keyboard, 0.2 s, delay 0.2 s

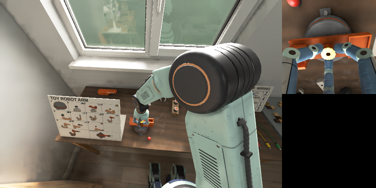R 3 656 291, 1 100 -2, -76 1 65, 23, tips 0 -21 146, 17 9 145, -17 9 146. Base. Camera 724, 0 78 63, 100 0 0

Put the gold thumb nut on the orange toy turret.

> x15
